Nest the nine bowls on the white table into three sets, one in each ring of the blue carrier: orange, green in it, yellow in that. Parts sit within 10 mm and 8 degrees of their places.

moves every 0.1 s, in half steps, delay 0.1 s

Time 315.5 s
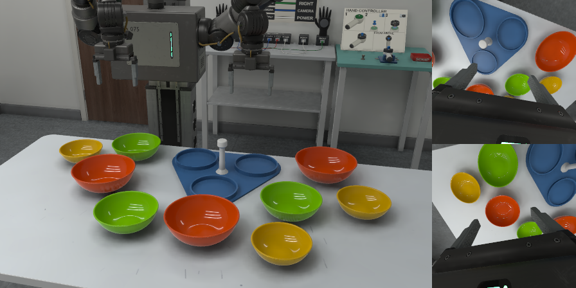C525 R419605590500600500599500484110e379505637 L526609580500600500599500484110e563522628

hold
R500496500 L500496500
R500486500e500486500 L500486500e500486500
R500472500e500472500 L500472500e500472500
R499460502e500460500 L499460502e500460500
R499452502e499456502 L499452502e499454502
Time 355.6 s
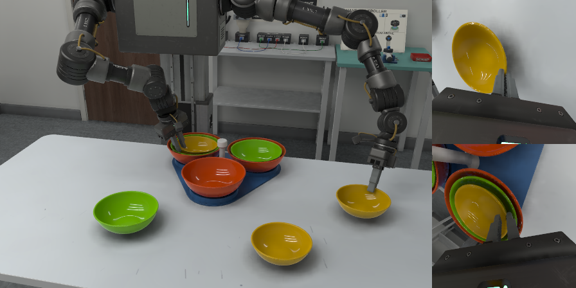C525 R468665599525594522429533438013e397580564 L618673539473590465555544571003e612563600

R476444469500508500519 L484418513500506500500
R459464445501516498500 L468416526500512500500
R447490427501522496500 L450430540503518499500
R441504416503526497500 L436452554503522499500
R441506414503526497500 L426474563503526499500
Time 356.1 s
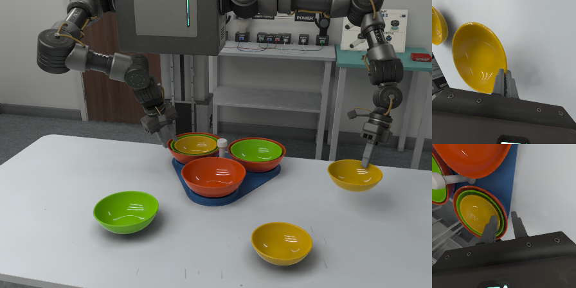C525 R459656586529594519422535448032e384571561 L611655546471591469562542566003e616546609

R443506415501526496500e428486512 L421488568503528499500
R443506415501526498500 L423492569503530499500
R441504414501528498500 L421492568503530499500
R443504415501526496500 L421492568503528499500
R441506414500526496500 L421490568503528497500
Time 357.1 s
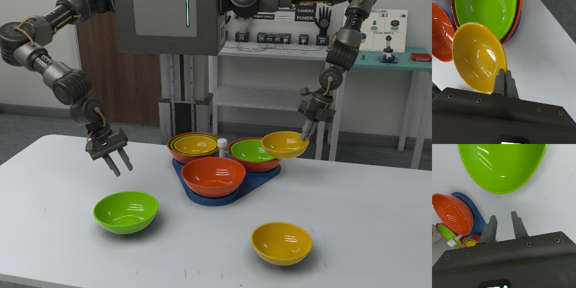C525 R428659540540591504409541492032e355567569 L570649581466593490589536527003e617534617

R441504414499526497500 L423494569501528496500
R441506414499526497500 L427500566501528496500
R449510424499524497500 L443524551501522498500
R459516434499520497500 L461546534500514500500
R480522458498512499500 L481548516
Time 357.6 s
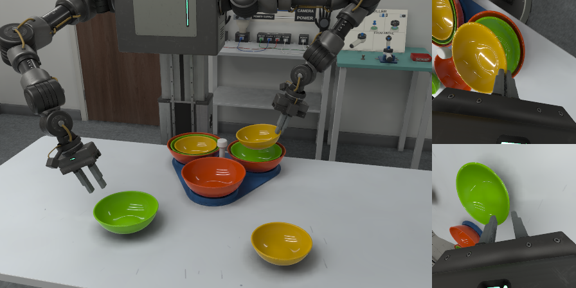C525 R414661520543590496410543511032e355568569 L553650596468595497594533507003e617540614

R498526482 L496536505
R503520497500502500500 L501520503
L499506502500502500500
hold
hold
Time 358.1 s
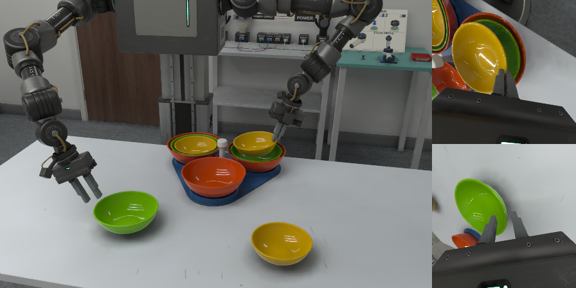C525 R412666515543590493411544516032e358572568 L551659598467594499594533504003e616548610

R504512500 L500512500
R512522498 L500528500502500501500
R516528498 L500534500
R514528497499500502487 L500532500
R511524500 L502526501
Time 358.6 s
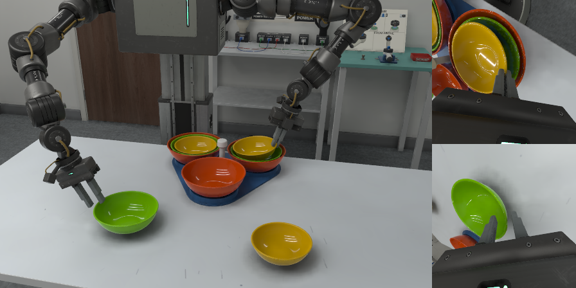C525 R415670514543590493411544516032e362574568 L551664598467595499594533504003e616552608

R506518500 L499518502
R503510499 L499510502
hold
hold
R500500500500500500481 L500500500500500500510
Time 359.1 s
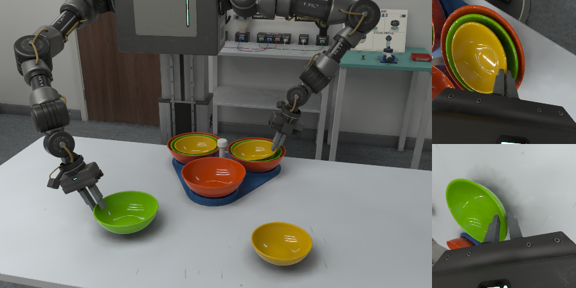C525 R416673514542590493411543515019e365577568 L551668598467594499594533504003e615555607

hold
hold
hold
hold
hold
R500480500 L503480499
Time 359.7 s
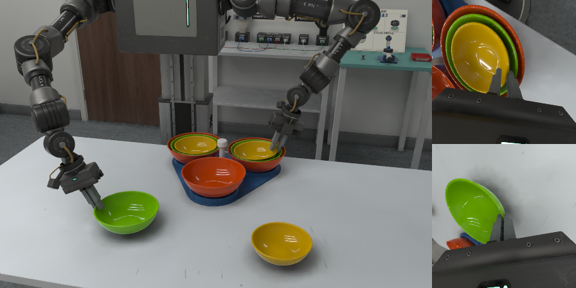C525 R416674514542590493411543515004e365577568 L551668598467594499594533504013e615555607

R502458501 L505460498
R507434505e467454496 L510446487500498500500
R514420514 L511442468500494500519
R533418524500496500500 L509464435499488502500
R553430534502494501500 L505492405500484504500
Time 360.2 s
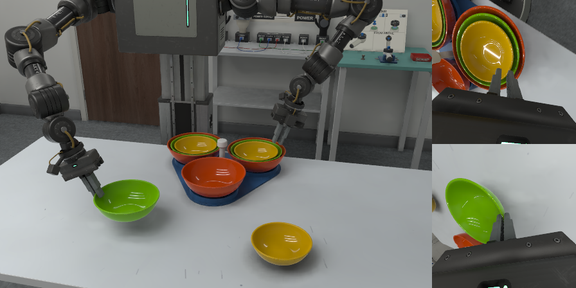C525 R417661515542591492411543516004e359568567 L552658595467594499594533506013e617547610

R571450543501492503500 L506508388500482504500
R579470551501492503500 L507508384500480504500
R581482556501490503500 L505508386499480504500
R579484555501490503500 L503506389497480501500
R581486556501492503500 L502506391497480501500
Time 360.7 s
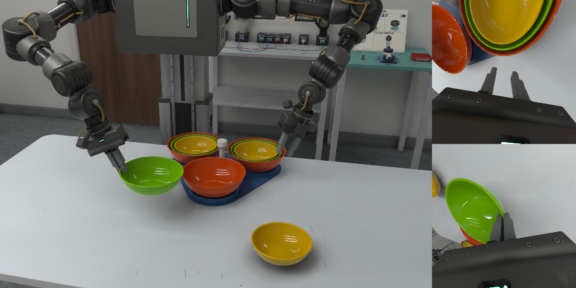C525 R433650525540592495409540511004e362563565 L554658570464593494591536520032e615553604

R584486555501492503500 L504506387499480504500e480528453
R582488554501492503500 L506508388499480504500
R584488555501490503500 L506508386497480503500
R581488556501490503500 L504508392497480501500
R583488557501492503500e574494486 L503506389497480501500
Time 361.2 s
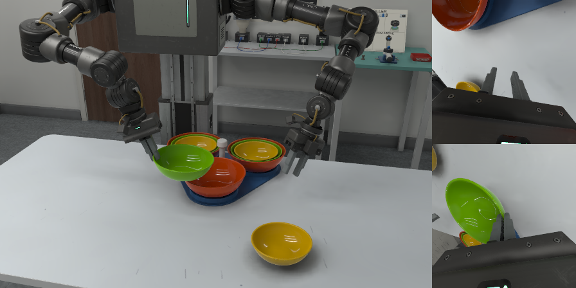C525 R457646541536593499407536503004e376563560 L555660538463592485584540537032e609561591

R579498555499492502500 L505506390497480501500
R574514551499492502500 L506506388497480503500
R554540537499494502500 L505506390497480503500
R532558521 L504508392497480501500
R513556510 L502510404497484501500
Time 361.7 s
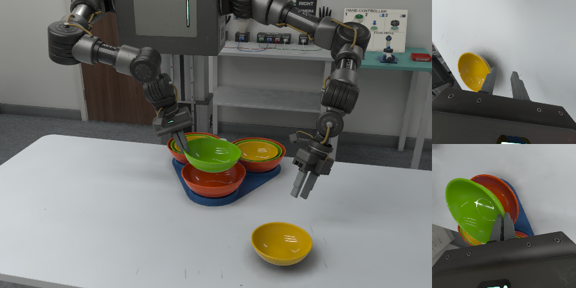C525 R477649555533594501406533496004e395565559 L557662508464590477575543551032e598570576

R501538503 L499516422497486501500
R497518501 L498524452
L498526478
L500518496
hold
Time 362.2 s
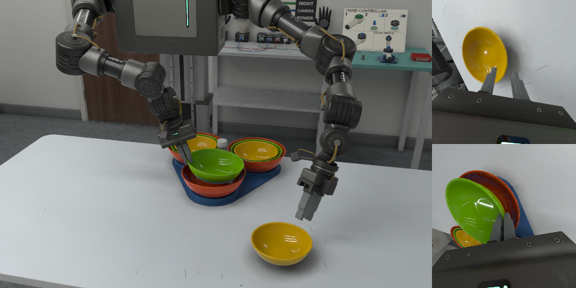C525 R478658556533594501406533496004e398572561 L557667490465590472569544558032e585576565

hold
hold
L500500500
R500502500 L500502500
R500514500500498500500 L495512496
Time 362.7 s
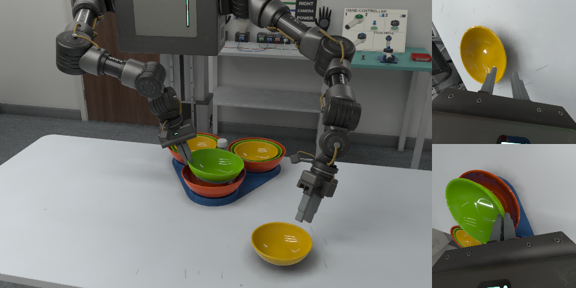C525 R478658556533594501406533496004e398572561 L557668490466590472569544557032e585576565

R498526499 L490522492e481506488
R498532499 L488528491
R498532499 L488526491500498500487
R500526500 L491524494
R499518502 L493516495
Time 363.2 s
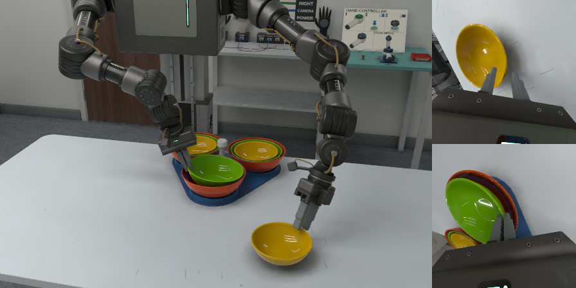C525 R478665556533594502406533495004e399576562 L555673488466590472569544558032e580579562

L497508497
R500502500
hold
R499500502500500500510 L500500500500500500481
hold
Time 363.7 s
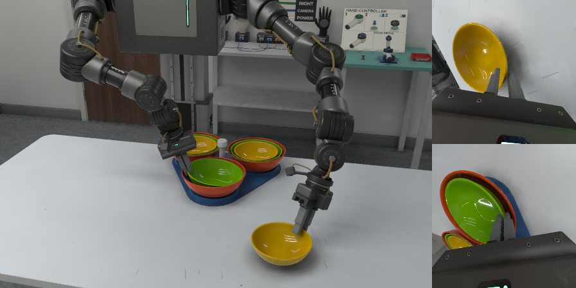C525 R478667556533594502406533495004e399577563 L554676488466590472568544558019e578581561

hold
R500500500
hold
hold
R497480501 L499480502
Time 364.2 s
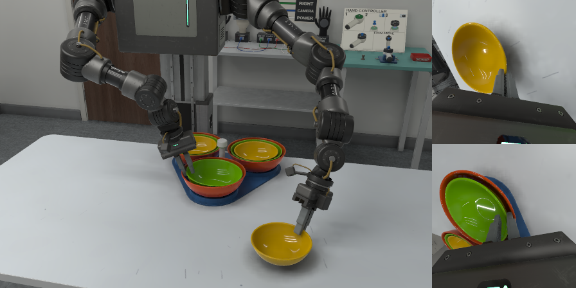C525 R478667556533594502406533495014e399577563 L554676488466590472568544558003e578581561

R491460501 L499458504500502500500
R480440501 L494434510500504500500
R464432505499502502540 L485422522500508500500
R442442509499504502540e442454488 L472430545501518498500
R421456514501508503540 L459446565501526496500
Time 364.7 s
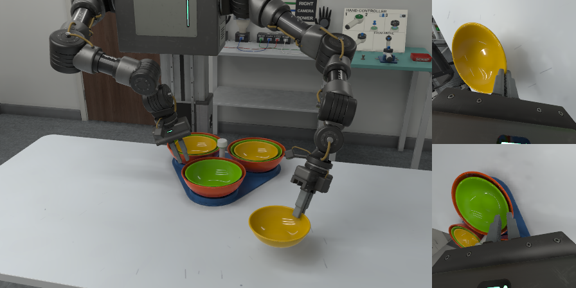C525 R472654556532595500406532496015e393571560 L552662491466590473571543555003e585574564

R412466517501508503540 L449464579503530497500
R410468516501508503540 L445474584503532499500e528478522
R416472516501508503540 L446480586503532499500
R426474514501508503540 L446480586503532497500
R444480510501506503531 L446480588503532497500
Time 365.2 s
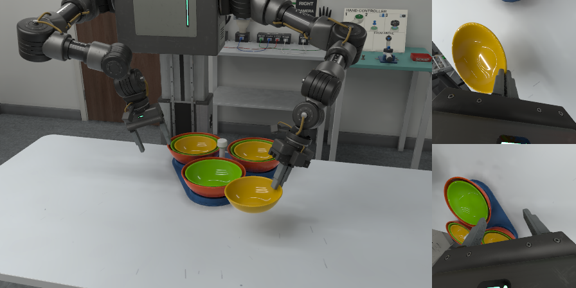C525 R450646560530595498405531503087e372563561 L539653512463592485585540534003e594568570

R463486507 L449480585501532496500
R479494505 L446480586501532496500
R493498502 L447480584501532496500
L447480584501534496500
L447482584501534496500
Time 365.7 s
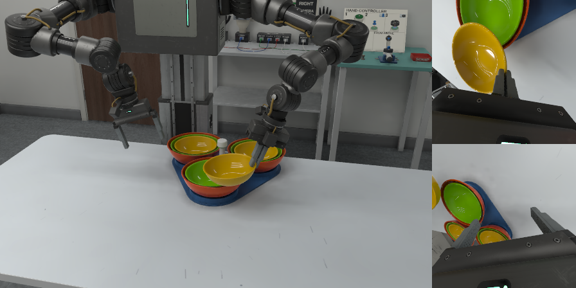C525 R443643562530595498405530505110e364560563 L526649532464593495593536511003e596566572

L448492583501532496500e487506484
L451506580501530498500e480512481
L466534558501522498500e479524487
L480558533503512499500
L492556514502504501500
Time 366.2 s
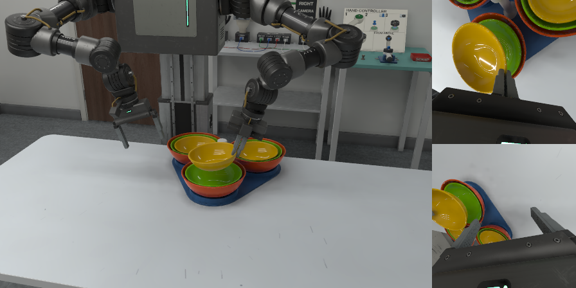C525 R443643562530596498405530505110e364560563 L514649552468595504593533485003e592569568

L499540504
L500520500
hold
hold
hold
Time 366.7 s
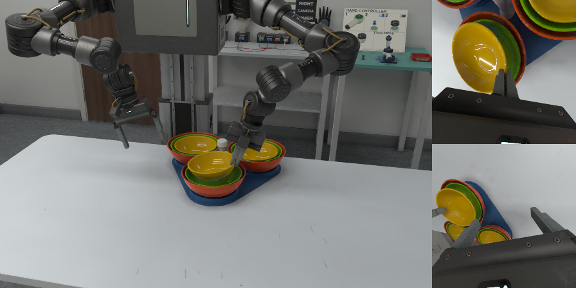C525 R443643562530596498405530505110e364560563 L513659554468594506593533484003e590574569

L500512500
L500526500
L499534502499500502500
L500532500
L499526502
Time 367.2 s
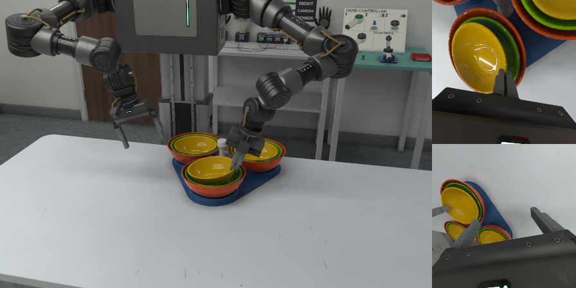C525 R443643562530596498405530505110e364560563 L513663554467594506593533484003e589577570

L500520500500500500510
L500510500
hold
hold
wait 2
L502482501
